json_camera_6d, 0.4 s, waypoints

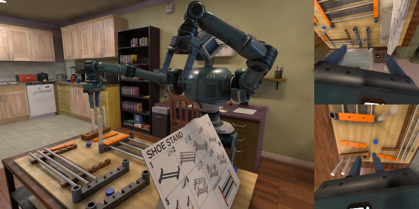R -343 3 982, 0 98 20, -34 19 -92, 32. L 59 -112 623, -32 94 8, 52 24 -82, 110. Base. Camera 436, 0 -98 -20
{"right": {"position": [-0.343, 0.003, 0.982], "rotation": [0.941, 0.067, -0.330, -0.337, 0.186, -0.923], "gripper": 0.032}, "left": {"position": [0.059, -0.112, 0.623], "rotation": [0.794, 0.222, 0.566, 0.517, 0.242, -0.821], "gripper": 0.110}, "base": [0.000, 0.000, 0.000]}

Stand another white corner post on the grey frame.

{"right": {"position": [-0.397, 0.002, 1.085], "rotation": [0.853, 0.109, -0.510, -0.522, 0.170, -0.836], "gripper": 0.032}, "left": {"position": [0.059, -0.112, 0.623], "rotation": [0.794, 0.222, 0.566, 0.517, 0.241, -0.821], "gripper": 0.110}, "base": [0.000, 0.000, 0.000]}
